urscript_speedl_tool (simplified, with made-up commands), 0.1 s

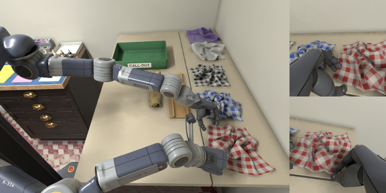R 195 610 309, 14 90 42, 96 -3 -27, 0, tips 16 38 126, 17 52 126, 6 45 63, -10 43 55, -22 42 51. L 218 595 432, 21 89 -40, -90 2 -44, 40, tips 15 -20 124, 24 -74 126, 6 -74 126, -10 -40 66, -21 -39 60. Base. Camera 641, -5 70 72, 100 7 0

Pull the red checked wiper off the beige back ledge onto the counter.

right: speedl(in_tool([0.000, 0.000, 0.000, 0.00, 0.00, 0.00]), a=5)
right: rq_move(255)
right: set_thumb([0.000, 0.000, 0.000])
right: set_index([0.000, 0.000, 0.000])
right: set_middle([0.000, 0.000, 0.000])
right: set_ring([0.000, 0.000, 0.000])
right: set_little([0.000, 0.000, 0.000])
left: speedl(in_tool([-0.007, -0.011, 0.023, 0.02, 0.00, -0.04]), a=5)
left: rq_move(148)
left: set_thumb([0.000, 0.000, 0.000])
left: set_index([0.000, 0.000, 0.000])
left: set_middle([0.000, 0.000, 0.000])
left: set_ring([0.000, 0.000, 0.000])
left: set_little([0.000, 0.000, 0.000])
set_base([0.000, 0.000, 0.00])
